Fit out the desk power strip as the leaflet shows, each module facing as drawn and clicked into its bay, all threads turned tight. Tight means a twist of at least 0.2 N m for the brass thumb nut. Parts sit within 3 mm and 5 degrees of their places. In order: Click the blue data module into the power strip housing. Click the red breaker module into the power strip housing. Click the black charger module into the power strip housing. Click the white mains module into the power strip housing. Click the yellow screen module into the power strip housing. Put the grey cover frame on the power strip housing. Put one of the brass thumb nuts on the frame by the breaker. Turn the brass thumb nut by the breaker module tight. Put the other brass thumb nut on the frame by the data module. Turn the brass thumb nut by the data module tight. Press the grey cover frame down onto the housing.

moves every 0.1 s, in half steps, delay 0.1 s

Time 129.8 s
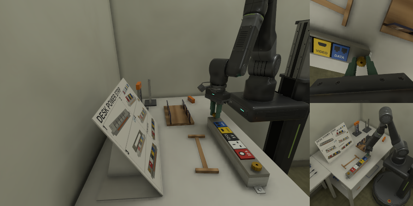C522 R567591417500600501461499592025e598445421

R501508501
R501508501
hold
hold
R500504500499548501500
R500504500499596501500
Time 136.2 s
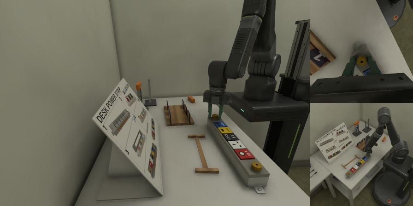C522 R567593417501600500596499473035e596446420

R501500501500378500500
R501500501500378500500
R501498501500378500500
R501500501499378499500
R501500501499382499486
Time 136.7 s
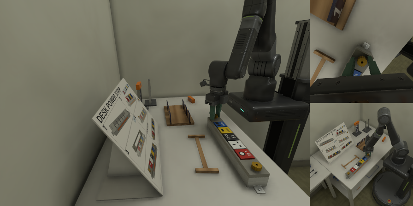C522 R567593417501600501566499575035e596447420

R500500503500418500500
R501498501500464500500
R501498501
hold
R499498499499502501500
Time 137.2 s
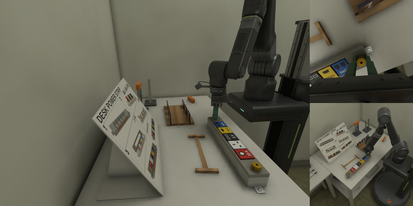C522 R567593417501600501534499594025e596447420

R499498499499504501500
R499498499499542501495
R499500499500588500500
R499498499501616501500
R499498499501624501500
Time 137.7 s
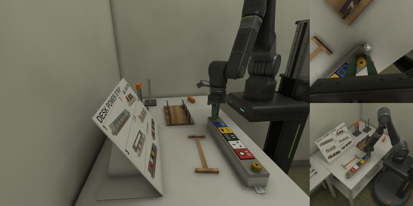C522 R567593417501600501577499564025e596447420

R499498499500624500500
R499498499500624500500
R499498499500624500500
R499498499500624500500
R499498499501626501500
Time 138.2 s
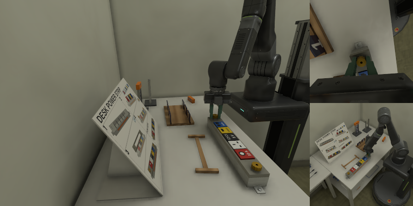C522 R567593417501600500591499459025e596447420

R499498499501626501500
R499498499500624500500
R499498499499624501500
R499498499500624503500
R499498499500624500500
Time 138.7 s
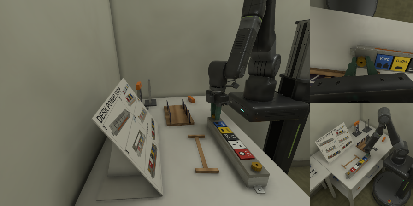C522 R567593417501600500491500400024e596447420

R499498499500624500500
R499498499501624501500
R499498499501626501500
R499498499500626500500
R499498499499624501500
